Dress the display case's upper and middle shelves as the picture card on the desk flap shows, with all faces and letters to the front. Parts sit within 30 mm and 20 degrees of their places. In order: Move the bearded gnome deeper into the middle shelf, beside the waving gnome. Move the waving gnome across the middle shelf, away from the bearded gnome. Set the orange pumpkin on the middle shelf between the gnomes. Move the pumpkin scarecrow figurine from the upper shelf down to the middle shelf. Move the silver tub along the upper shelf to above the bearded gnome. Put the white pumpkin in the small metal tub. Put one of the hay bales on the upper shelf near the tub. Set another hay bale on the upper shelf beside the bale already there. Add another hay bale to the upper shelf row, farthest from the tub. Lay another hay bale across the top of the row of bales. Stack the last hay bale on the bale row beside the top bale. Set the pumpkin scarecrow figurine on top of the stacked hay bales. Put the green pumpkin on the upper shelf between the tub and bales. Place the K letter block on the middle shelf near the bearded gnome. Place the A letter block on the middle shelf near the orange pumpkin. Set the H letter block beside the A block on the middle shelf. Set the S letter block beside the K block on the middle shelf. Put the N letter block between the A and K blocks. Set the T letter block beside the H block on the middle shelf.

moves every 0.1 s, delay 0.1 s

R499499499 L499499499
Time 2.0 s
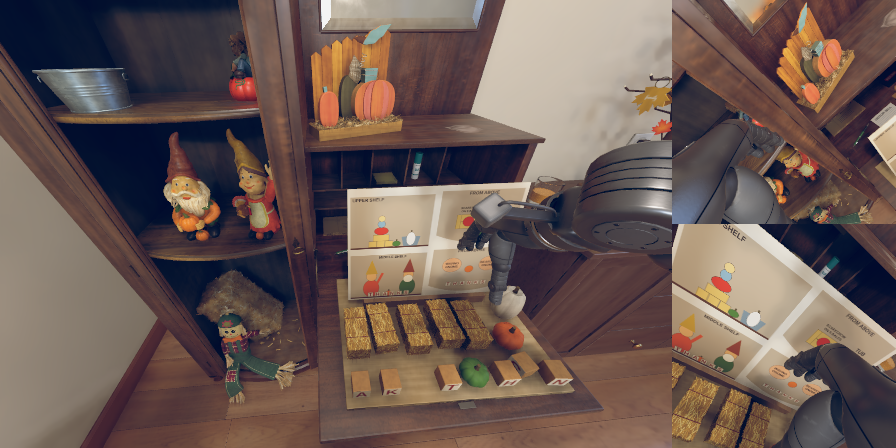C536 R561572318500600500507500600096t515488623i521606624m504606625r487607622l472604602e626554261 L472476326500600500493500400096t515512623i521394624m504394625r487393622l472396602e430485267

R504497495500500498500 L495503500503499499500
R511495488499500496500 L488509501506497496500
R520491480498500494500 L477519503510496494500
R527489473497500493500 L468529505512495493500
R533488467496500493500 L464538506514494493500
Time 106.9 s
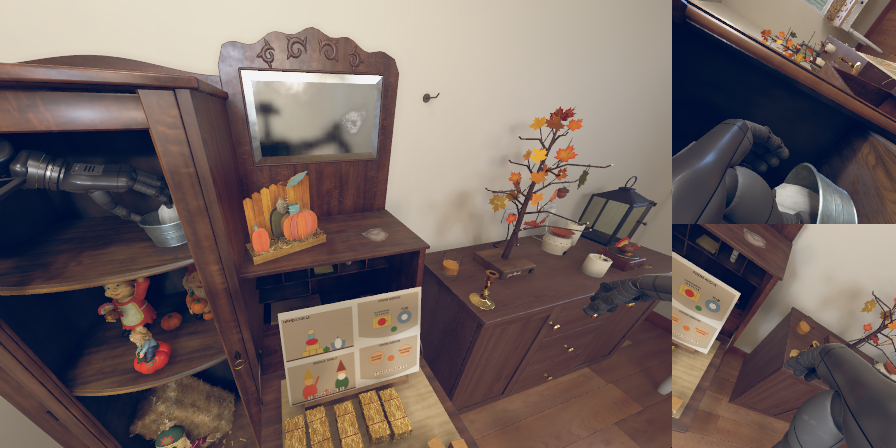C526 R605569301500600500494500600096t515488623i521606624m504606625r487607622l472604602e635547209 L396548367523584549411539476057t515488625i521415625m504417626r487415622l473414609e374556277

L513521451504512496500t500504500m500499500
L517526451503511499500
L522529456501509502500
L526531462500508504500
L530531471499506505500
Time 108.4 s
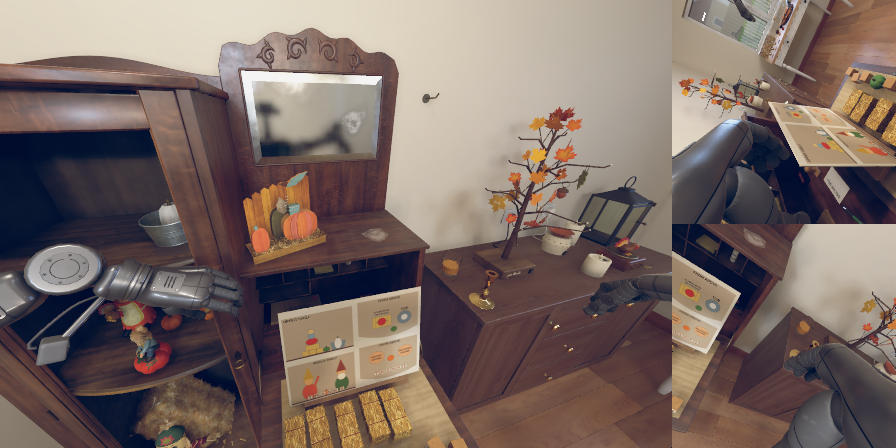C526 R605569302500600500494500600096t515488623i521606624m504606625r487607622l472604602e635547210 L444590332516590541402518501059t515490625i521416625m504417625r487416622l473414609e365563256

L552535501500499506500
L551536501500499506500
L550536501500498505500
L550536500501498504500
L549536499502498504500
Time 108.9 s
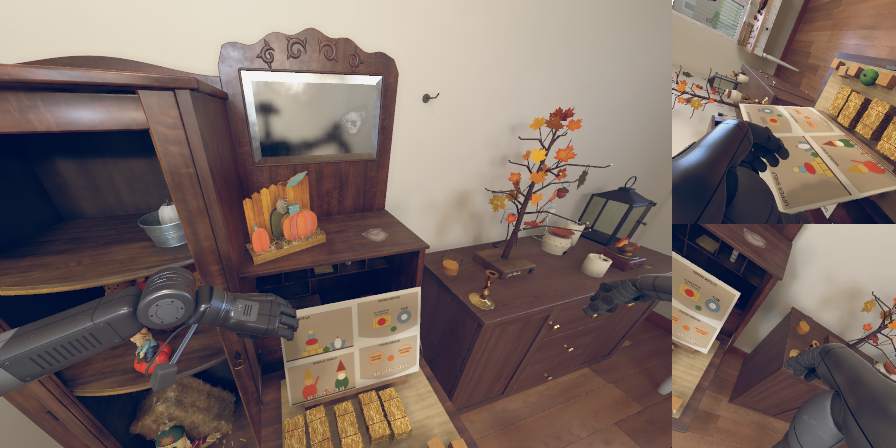C526 R605569301500600500494500600096t515488623i521606624m504606625r487607622l472604602e635547209 L471610332505591541400506499059t515490625i521416625m504417625r487416622l473414609e378576281

L549536498503498503500
L549536498503497502500
L549536498504497502500
L549536497505497502500
L550535497506496502500
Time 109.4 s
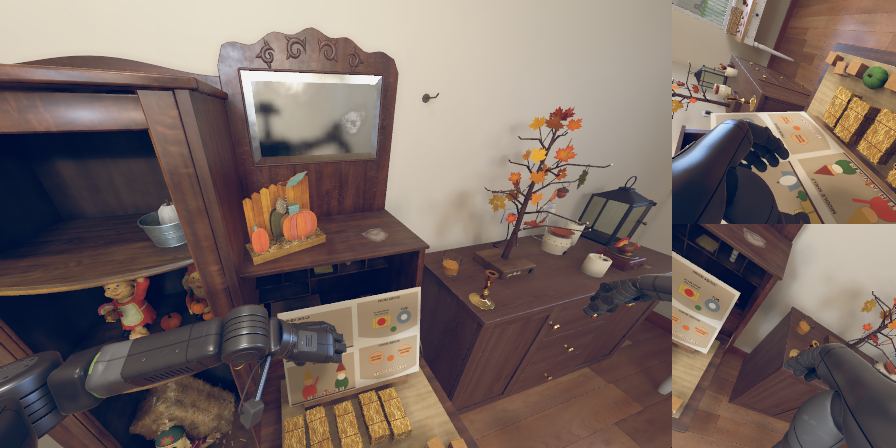C526 R605569301500600500494500600096t515488623i521606624m504606625r487607622l472604602e635547209 L493626332499590544400501495059t515490625i521416625m504417625r487416622l473414609e394589294

L550535497506496501500
L550535497507496501500e553535506
L549537497508495501500e553534501
L548538497509495502500
L547540497510494502500
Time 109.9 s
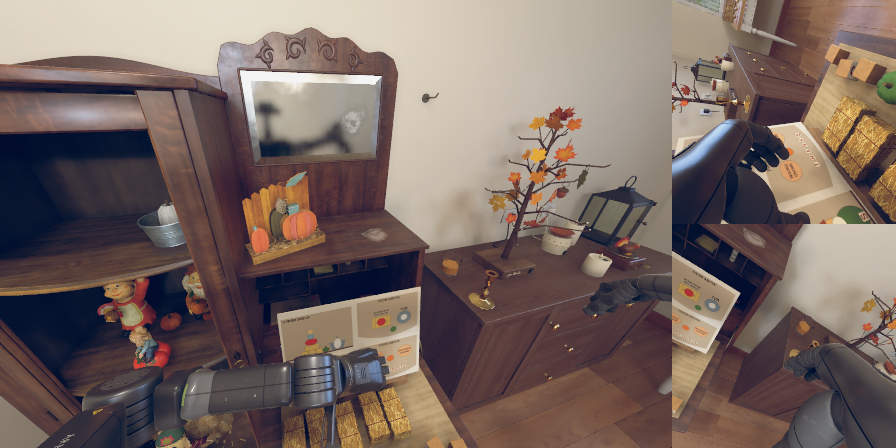C526 R605569301500600500494500600096t515488623i521606624m504606625r487607622l472604602e635547209 L520645330493584554401500487059t515490625i521416625m504417625r487416622l473414609e424610298

L544542497511494502500
L540544498511494501500
L530541499510496501500
L521535500508497501500
L511524501505498501500
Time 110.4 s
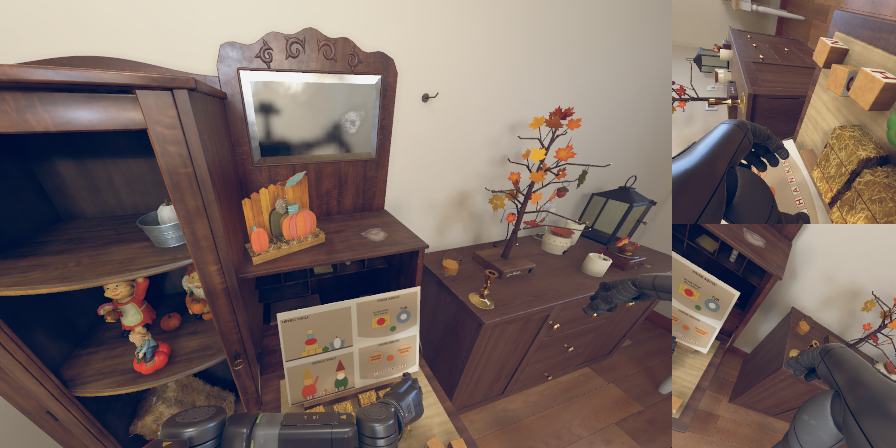C526 R605569301500600500494500600096t515488623i521606624m504606625r487607622l472604602e634547210 L538663329486574565402500479059t515490625i521416625m504417625r487416622l473414609e443621291

L505515501503499501500
L500506501
hold
hold
L499500501
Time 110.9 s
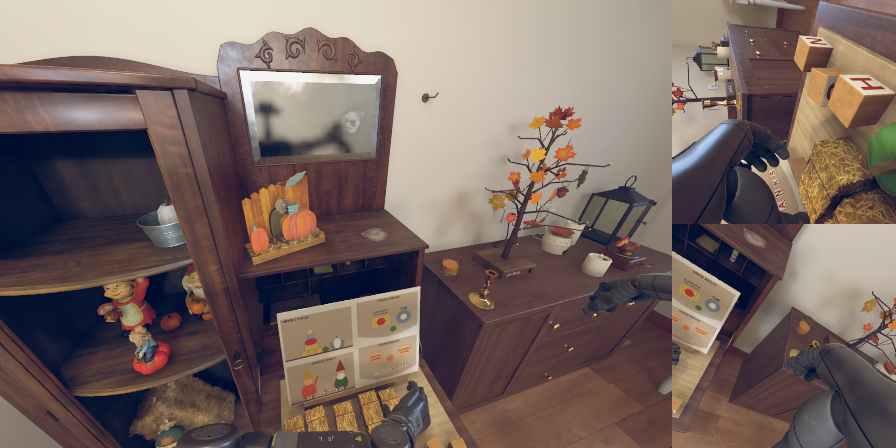C526 R605569301500600500494500600096t515488623i521606624m504606625r487607622l472604602e634547210 L542670329484571569403500477059t515490625i521416625m504417625r487416622l473414609e448624287

hold
L499503501
L499508500
L499512500e503501499
L499511500
L501508501
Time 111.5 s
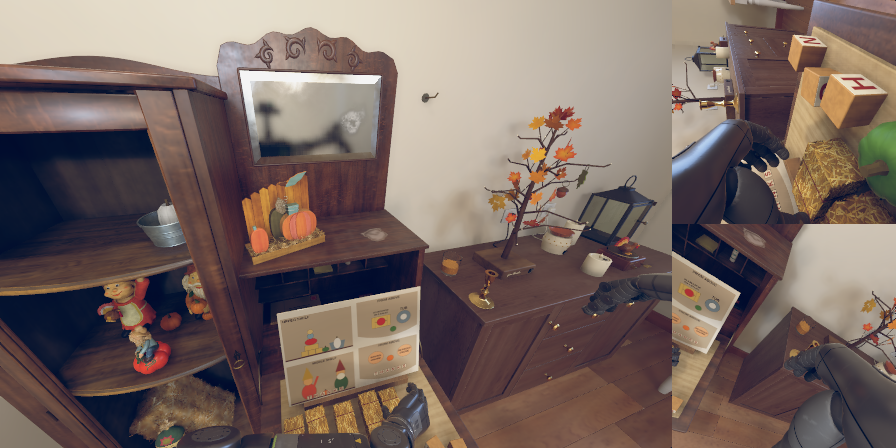C526 R605569301500600500494500600096t515488623i521606624m504606625r487607622l472604602e634547210 L542672329484571569403500477059t515490625i521416625m504417625r487416622l473414609e448625287

L506504502
L511501503
L514500505
L512500504
L507499502
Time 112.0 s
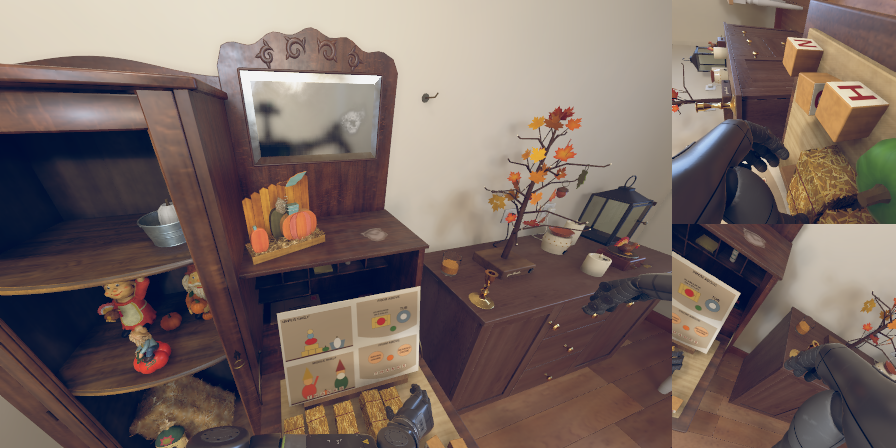C526 R605569302500600500494500600096t515488623i521606624m504606625r487607622l472604602e634547210 L546675330483571569403499477059t514491625i521416625m504417625r487416622l473414609e453624286

L500500500t502499500
L495502499
L494503498
L495502498t502499500
hold
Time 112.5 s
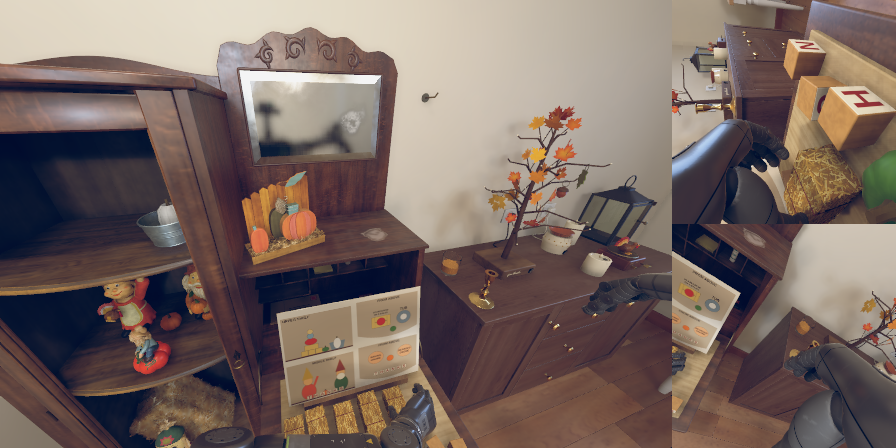C526 R605569301500600500494500600096t515488623i521606624m504606625r487607622l472604602e634547210 L546675330484571569403500477058t513490624i521416625m504417625r487416622l473414609e453625286

hold
Lt504500500
L499500500
L499497500
L498493500t505501500
L493493499
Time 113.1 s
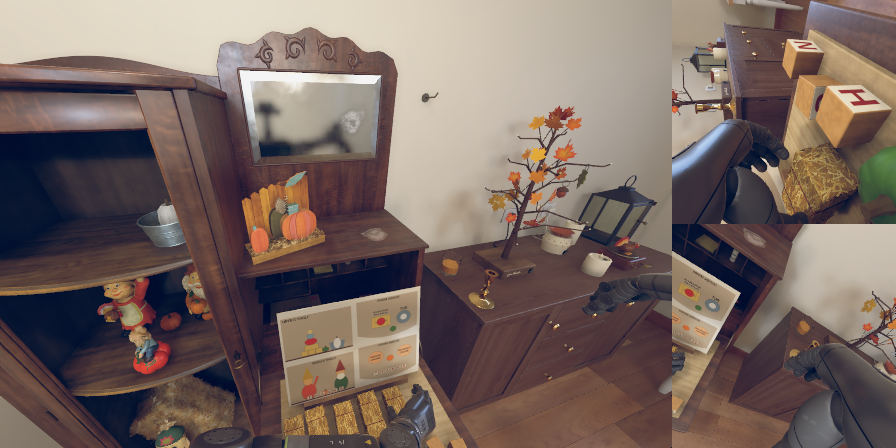C526 R605569301500600500494500600096t515488623i521606624m504606625r487607622l472604602e634547210 L546674330483571569403499477058t515489624i521416625m504417625r487416622l473414609e453625286

L487496499t501501500
L489502499t498500500
L495506500t497500500
L503506501
L507503502
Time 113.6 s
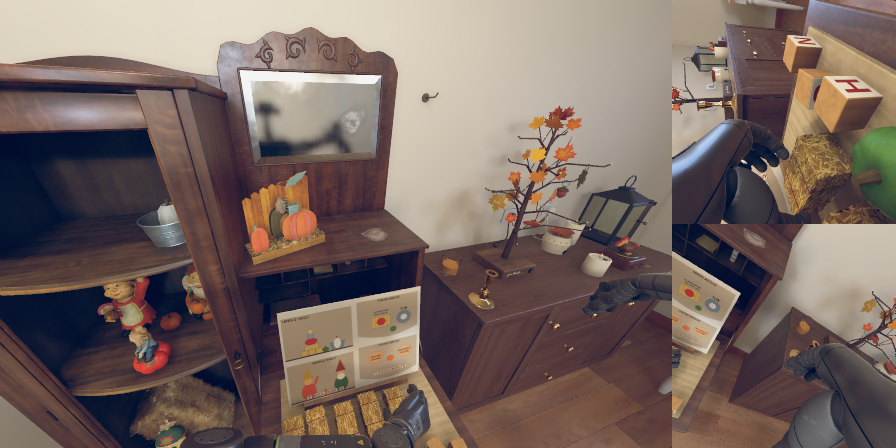C526 R605569301500600500494500600096t515488623i521606624m504606625r487607622l472604602e635547210 L543674330484571569403500477059t516490624i521416625m504417625r487416622l473414609e450625286

L511500503
L512499503
L508499503
L503499501
L496499499e499498502
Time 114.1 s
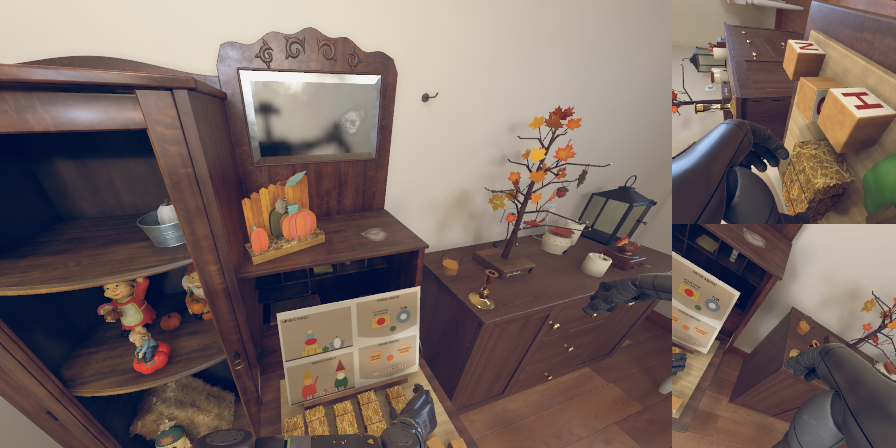C526 R605569301500600500494500600096t515488623i521606624m504606625r487607622l472604602e634547210 L547675331484571569403500477059t515490624i521416625m504417625r487416622l473414609e454625286

L494500498
L494500499
hold
hold
hold
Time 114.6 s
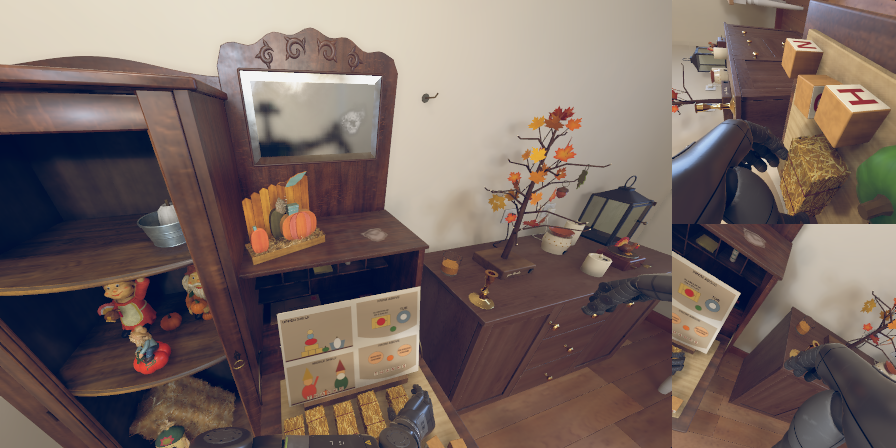C526 R605569301500600500494500600096t515488623i521606624m504606625r487607622l472604602e634547210 L546676330484571569403500477059t515490624i521416625m504417625r487416622l473414609e453625286

L500504499
L500509499
L499512499
L499511500
L499507500
hold
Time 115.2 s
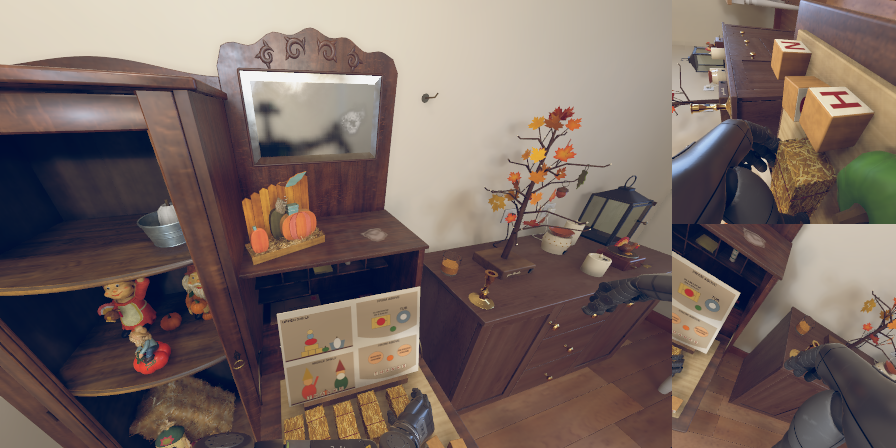C526 R605569301500600500494500600096t515488623i521606624m504606625r487607622l472604602e634547210 L546680330484571569403500477059t515490624i521416625m504417625r487416622l473414609e454626284

hold
L499499500
hold
hold
hold
L498499501
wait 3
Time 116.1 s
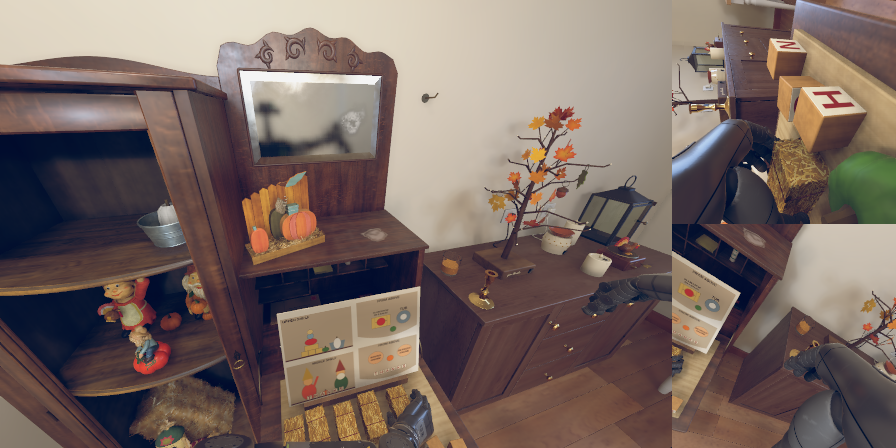C526 R605569301500600500494500600096t515488623i521606624m504606625r487607622l472604602e634547210 L546680330484571569403500477059t515490624i521416625m504417625r487416622l473414609e454626284

Lt500497500i500503500m500503500r500503500l500503500
Lt500491500i500509500m500509500r500508500l500509500
Lt500498500i500501500m500501500r500506500l500506500
Lt500493500i500503500m500501500r500506500l500505500
Lt500501500i500504500m500501500l500503500
Lm500501500r500504500l500504500
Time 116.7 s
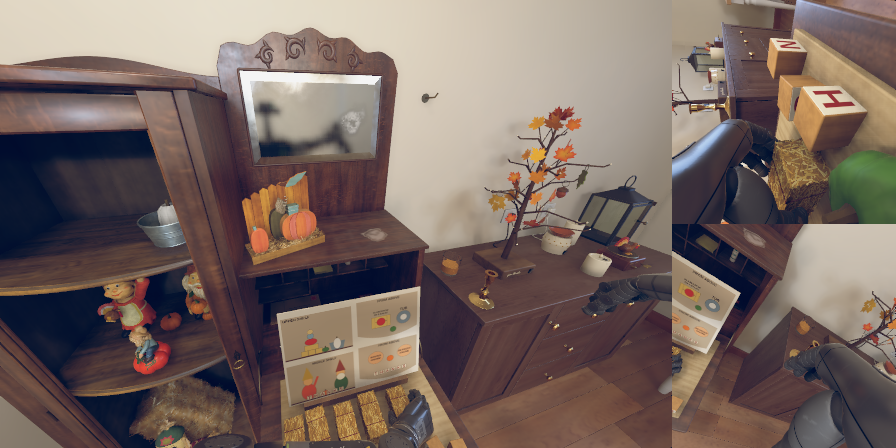C526 R605569301500600500494500600096t515488623i521606624m504606625r487607622l472604602e634547210 L546680330484571569403500477050t515485624i521420625m504420626r487423622l473421609e454626284

Lt500497500i500501500r500502500l500502500
Lt501488499i500501500m500502499
Lt501483498i500504499m500503499
Li500506499
Lt501486498i500509499m500506499r500503500l500501500
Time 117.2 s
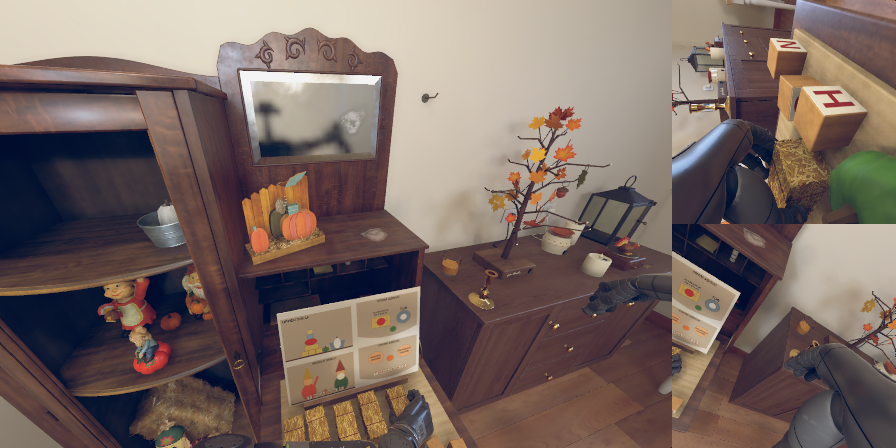C526 R605569301500600500494500600096t515488623i521606624m504606625r487607622l472604602e634547210 L546680330484571569403500477046t515482624i521421625m504421625r487426622l473425609e454626284

hold
L499498500
L499491500t500486498i499509499
L499483501
L499477501
L499475500
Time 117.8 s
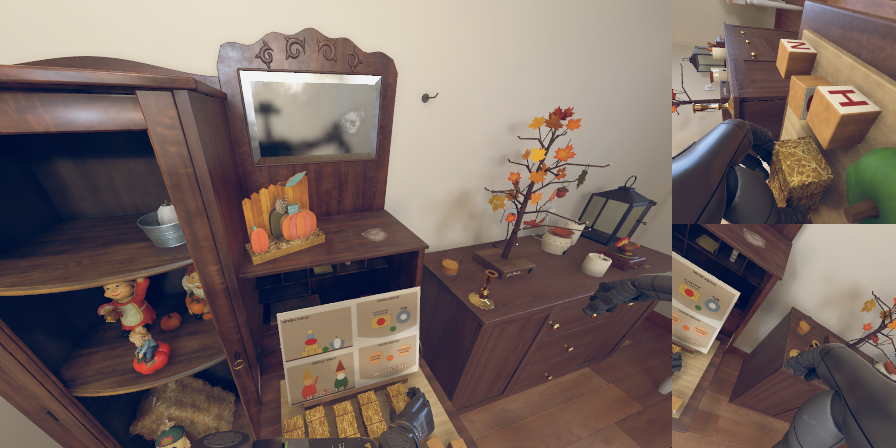C526 R605569301500600500494500600096t515488623i521606624m504606625r487607622l472604602e634547210 L546676330484571569403500477045t515483625i521422625m504422625r487427622l473426609e453625285

L500477500
L500481501e500494508
L499489501
hold
hold
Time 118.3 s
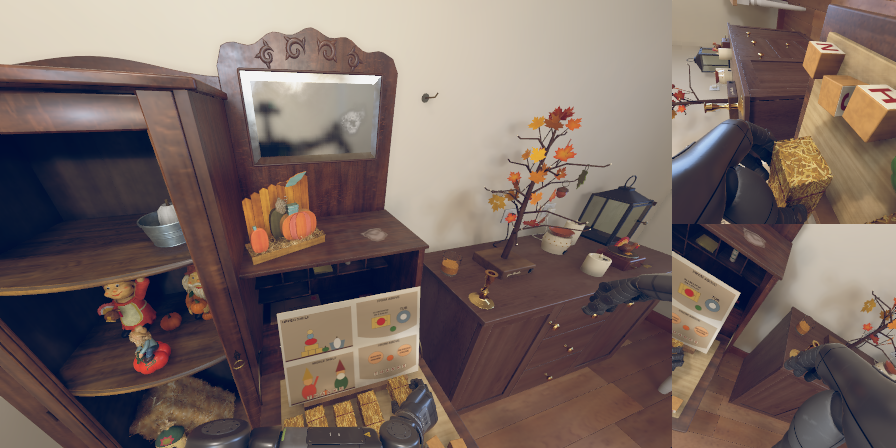C526 R605569301500600500494500600096t515488623i521606624m504606625r487607622l472604602e634547210 L546668330484571569403500477045t515483625i521422625m504422625r487427622l473426609e452623288

L499499500
hold
L498494500
L496484500499501499500
L488471501497502497500
L478460501495503495500
L468456501493503494500e460484517
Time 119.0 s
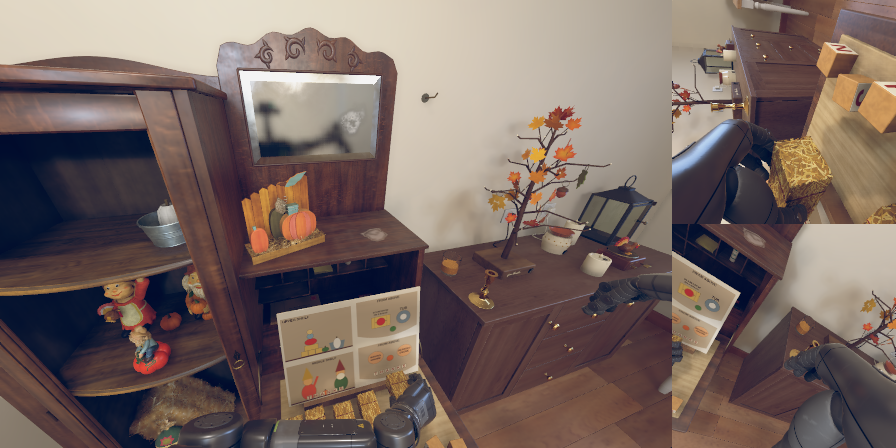C526 R605569301500600500494500600096t515488623i521606624m504606625r487607622l472604602e634547210 L543660330487573567402502479045t515483625i521422625m504422625r487427622l473426609e449622290

L460454502493503494500
L455455502493502494500
L453458501493502494500t499485497i500508499
L452460500494501494500
L451461500495501495500r501503499
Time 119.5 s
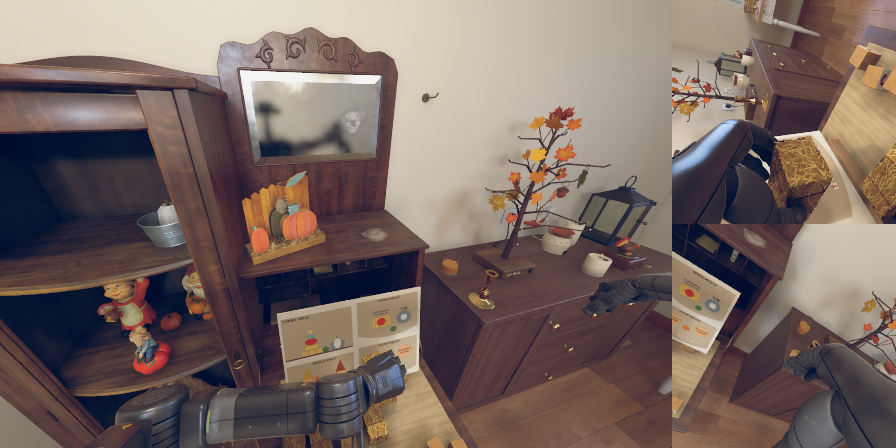C526 R605569301500600500494500600096t515488623i521606624m504606625r487607622l472604602e635547209 L522638330499581558402511483045t515483624i521422625m504422625r487427622l473426609e421611296

L450462500495501495500
L450462501495501496500
L449462501496501497500e450463491
L450461500497500498500e451460488
L450462499498500499500
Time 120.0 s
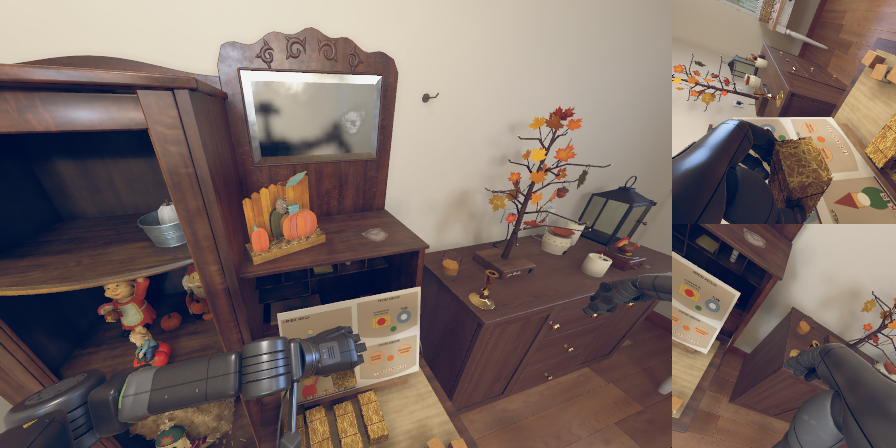C526 R605569301500600500494500600096t515488623i521606624m504606625r487607622l472604602e635547209 L498619330505585553403516484045t515483624i521422625m504422625r487427622l473426609e396595292

L450462499
L451463499499500501500
L451462499500500502500
L450462499501499502500
L451464499502499502500
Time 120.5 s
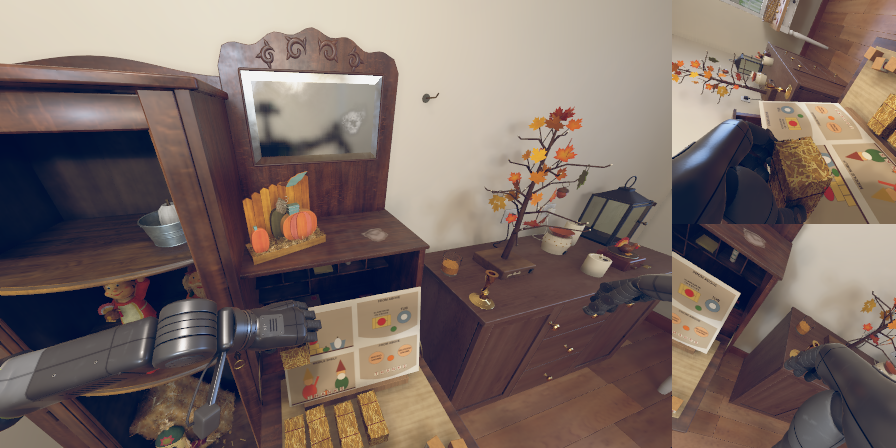C526 R605569301500600500494500600096t515488623i521606624m504606625r487607622l472604602e635547209 L477603329504585553402514484045t515483624i521422625m504422625r487427622l473426609e379580282

L450464499502498503500
L450464498503497503500
L450465498504496503500
L451467499504496503500
L450467500504495503500
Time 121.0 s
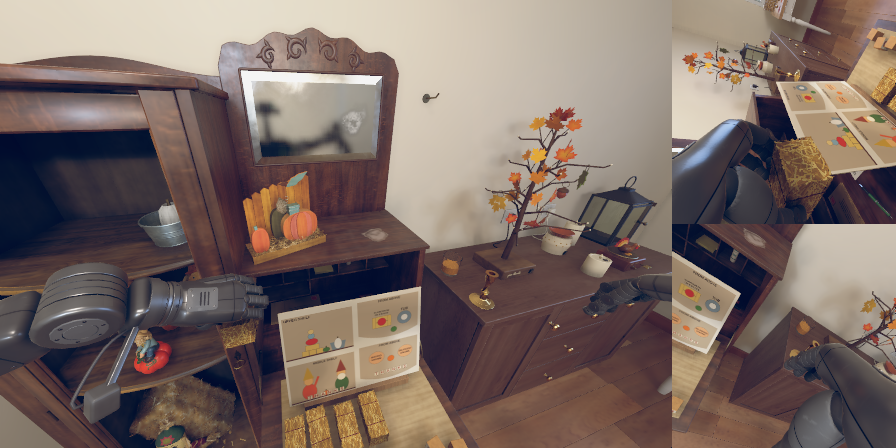C526 R605569302500600500494500600096t515488623i521606624m504606625r487607622l472604602e635547209 L452585328498582557403511480045t515483624i521422625m504422625r487427622l473426609e366563260

L449468501505495503500
L449468502505494503500
L449470503505494503500
L451473505504494502500e501492469
L455477506504495502500e501498476
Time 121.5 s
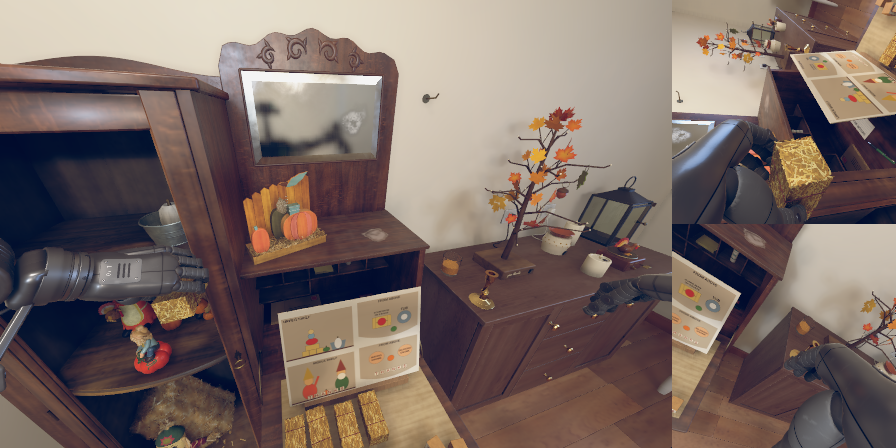C526 R605569302500600500494500600096t515488623i521606624m504606625r487607622l472604602e635547210 L425568329488576564405509471045t515483624i521422625m504422625r487427622l473426609e364553234

L460481508504495502500e501500484
L462484510503496502500e501498489
L459484513503496502500
L455485517503497503500
L451486523
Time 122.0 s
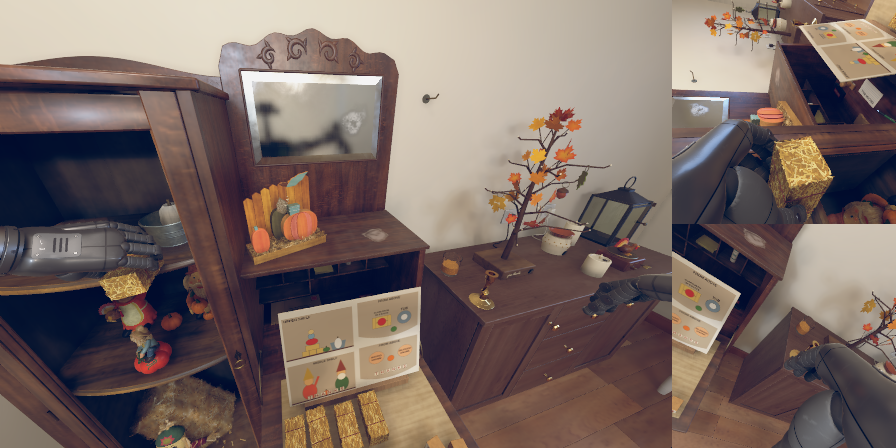C526 R605569302500600500494500600096t515488623i521606624m504606625r487607622l472604602e635547210 L407561333482572567406508466045t515483624i521422625m504422625r487427622l473426609e364553229

L449489528502499502500
L450492533501500502500
L453496537500501502500
L456499539499502502500
L459502540499503502500
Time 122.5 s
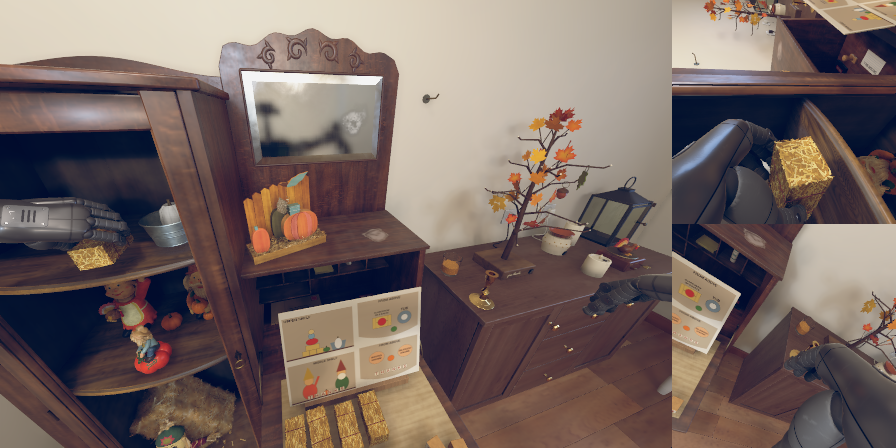C526 R605569302500600500494500600096t515488623i521606624m504606625r487607622l472604602e635547210 L383556348480570568406506466045t515483624i521422625m504422625r487427622l473426609e364555239

L463504539499504502500
L466506537499504502500
L470508535499503502500
L473510533499503503500
L480512528499502503500t501485498
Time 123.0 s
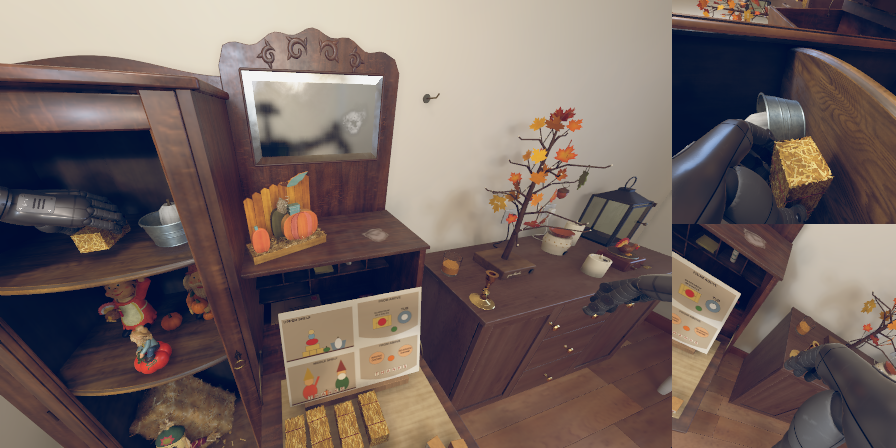C526 R605569301500600500494500600096t515488623i521606624m504606625r487607622l472604602e635547209 L364560367483571568404503473045t515483624i521422625m504422625r487427622l473426609e369560267

L488514518
L494514508500499502500
L498513502
L500508500
L501504500
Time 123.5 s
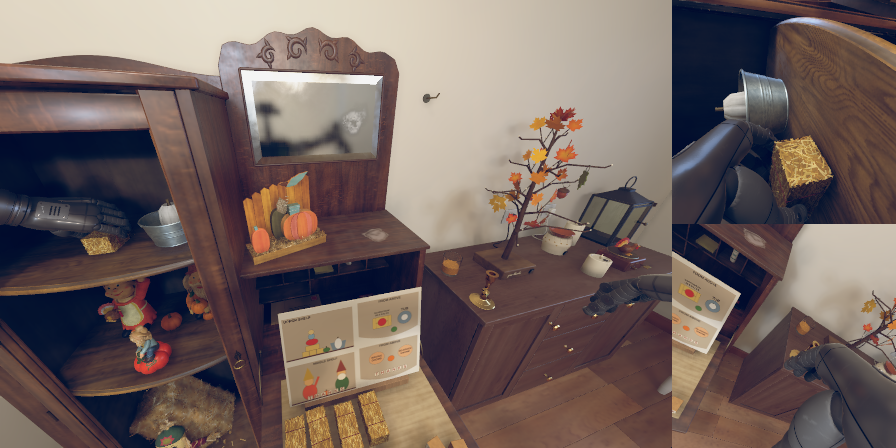C526 R605569301500600500494500600096t515488623i521606624m504606625r487607622l472604602e635547209 L361566371482571568404500474045t515483625i521422625m504422625r487427622l473426609e371561271

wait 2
Lt500489498i500506499m500503499r500501500
Lt500496500i500502500m500501500
Lt500501500i500499500m500499500r500499500l500499500
Lt500501500i500498500m500499500r500498500l500498500
L500500501t500501500i500498500m500498500r500497500l500497500
Lt500502500i500498500m500497500r500496500l500497500
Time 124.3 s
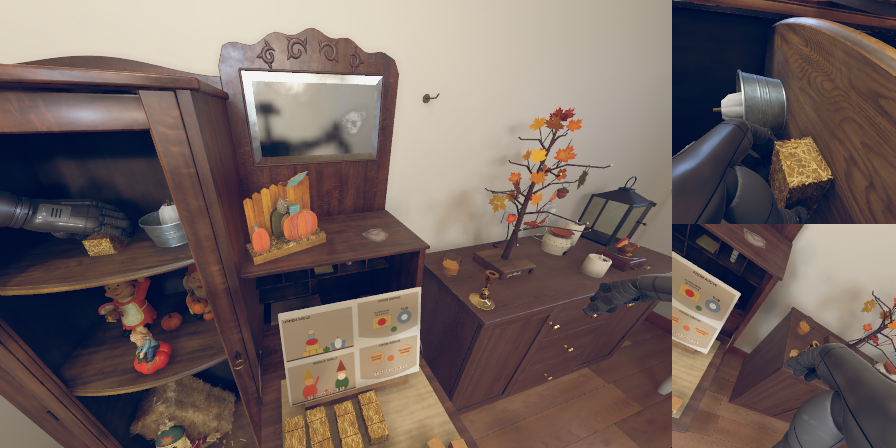C526 R605569302500600500494500600096t515488623i521606624m504606625r487607622l472604602e635547209 L361567371481571568404500474049t515485625i521421625m504421625r487427621l473424609e370561271

Lt500506500i500495500m500494500r500492500l500493500
Lr501490500l500493500
Lr501489500
Li499500500l500497500
Li500501500m500501500r500499500l500498500
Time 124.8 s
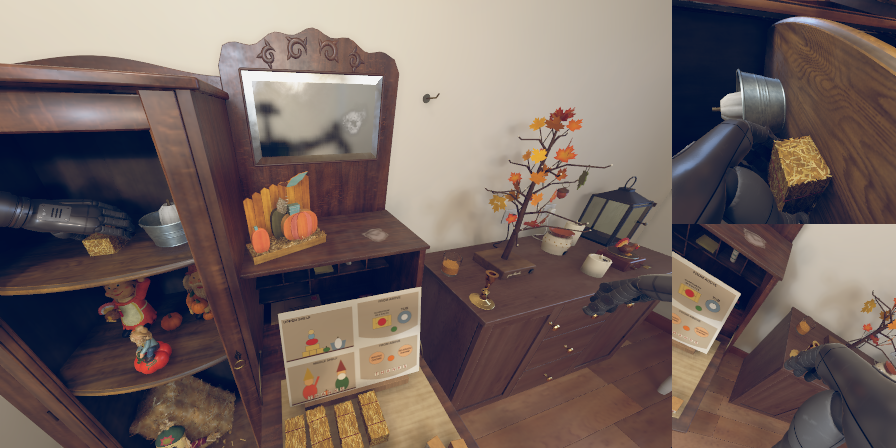C526 R605569301500600500494500600096t515488623i521606624m504606625r487607622l472604602e635547209 L361567371481571568404500474060t515490625i521416625m504415625r488414621l473416609e371561271

Lr500502500
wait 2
L501498499r500501500
L503496492
L505493484t500499500
L506491477
L507489473
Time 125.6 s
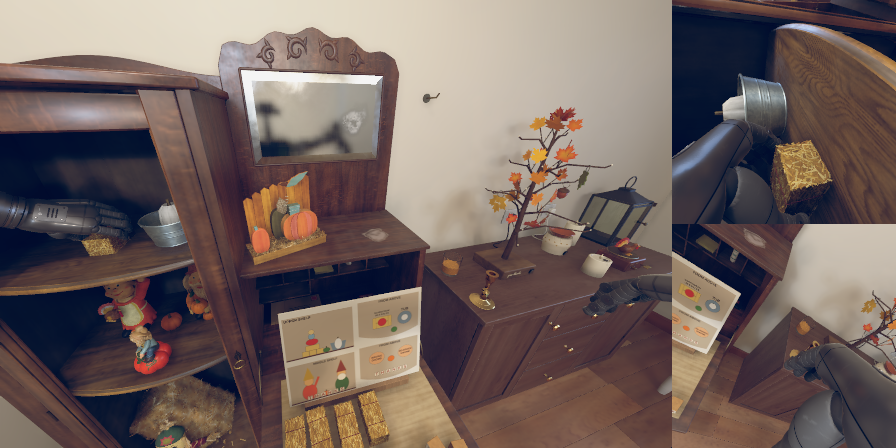C526 R605569301500600500494500600096t515488623i521606624m504606625r487607622l472604602e635547209 L362565367481571568404500474059t515491625i521417625m504416625r488415621l473414609e368561265

L509488469
L512488466499501500500
L520490464495504500500
L530493463491506500500
L541500466488508500500
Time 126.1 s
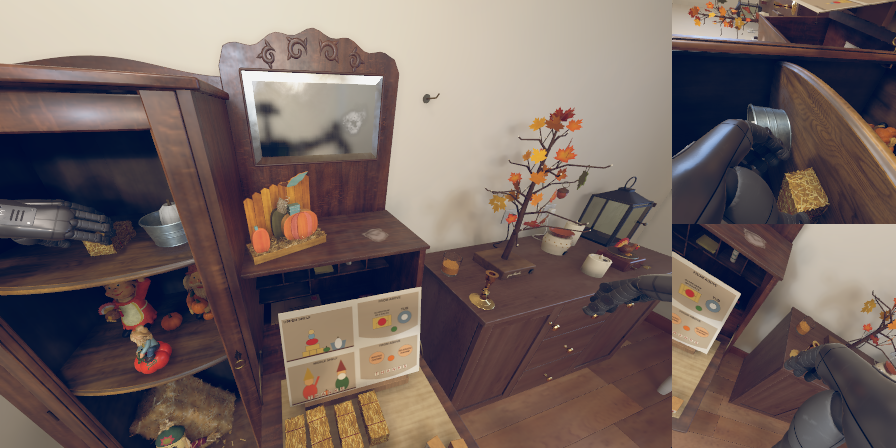C526 R605569302500600500494500600096t515488623i521606624m504606625r487607622l472604602e635547210 L367561353482572567403499475059t515490625i521417625m504416625r488416621l473414609e365558252

L548507471488508500500
L553514476489507501500
L555517480489506501500
L555519483490506500500
L553520486490505500500
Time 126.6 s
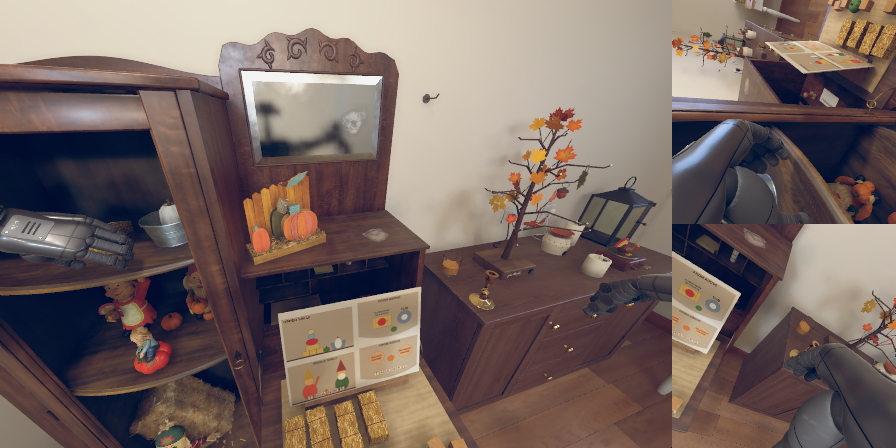C526 R605569302500600500494500600096t515488623i521606624m504606625r487607622l472604602e635547210 L390565338488583554401494487059t515490625i521417625m504416625r488416621l473414609e364556245

L552523488491504500500
L551525491490504501500
L551528494490503500500
L552530496490502500500
L552533498490500500500e506511531
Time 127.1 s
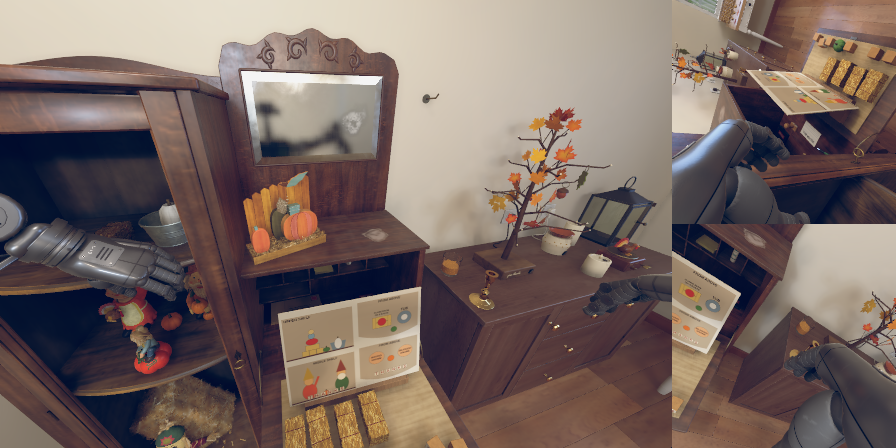C526 R605569302500600500494500600096t515488623i521606624m504606625r487607622l472604602e635547210 L415577332490591541400491495059t515490625i521417625m504416625r488416621l473414609e364559252

L551535499490500501500e509511534
L550536501490499501500
L549537502489498500500
L548538503489497499500
L548538503489497499500
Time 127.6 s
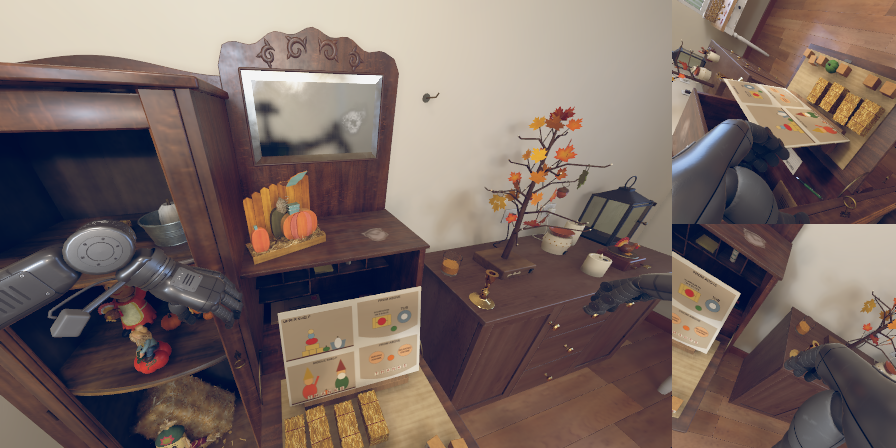C526 R605569301500600500494500600096t515488623i521606624m504606625r487607622l472604602e635547210 L440594330489596524401489496059t515490625i521417625m504416625r488416621l473414609e370565269

L548538503490497499500
L548537503490497499500
L549538502490496499500
L549537501490496499500
L549536501491496499500
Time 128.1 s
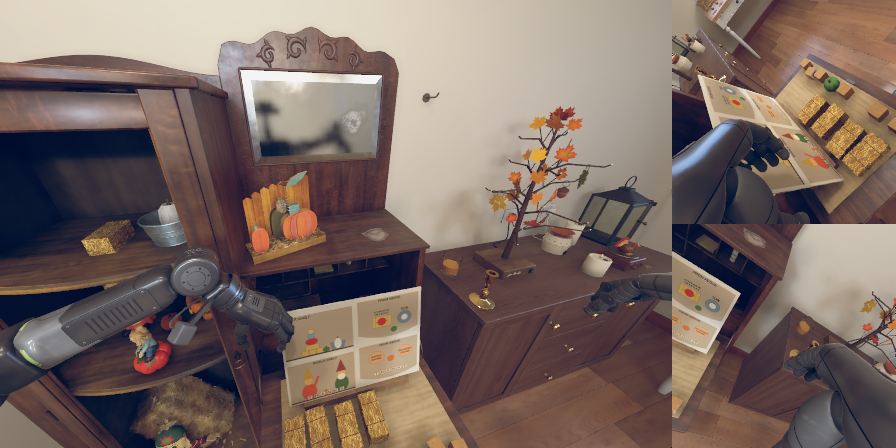C526 R605569301500600500494500600096t515488623i521606624m504606625r487607622l472604602e635547209 L464613331489599505401489492059t515490625i521417625m504416625r488416621l473414609e382576287

L550535501491496498500
L549535501492496498500e537520524
L550535500493496499500
L550534500494496499500
L550534500494496499500
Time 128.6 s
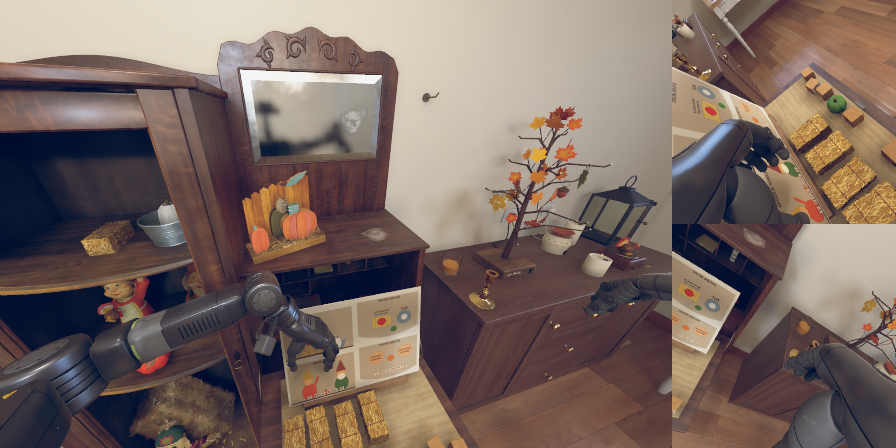C526 R605569301500600500494500600096t515488623i521606624m504606625r487607622l472604602e635547209 L488631330490599489401489487059t515490625i521417625m504416625r488416621l473414609e400587300

L549534500495497499500
L549534500496497499500
L548537499496497499500
L545538499496497499500
L537539498495498499500
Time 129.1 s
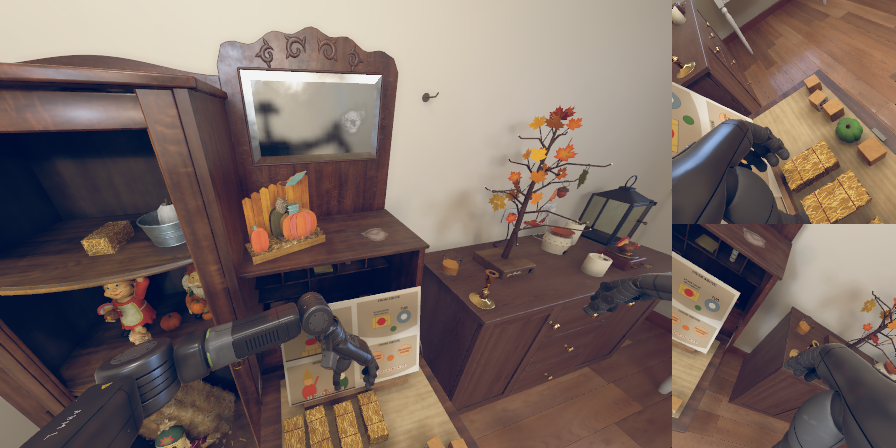C526 R605569301500600500494500600096t515488623i521606624m504606625r487607622l472604602e635547209 L513648330492598479402488482059t515490625i521417625m504416625r488416621l473414609e422598306

L528537498496498499500
L515529498497498499500
L506520498498499499500
L500509500
hold
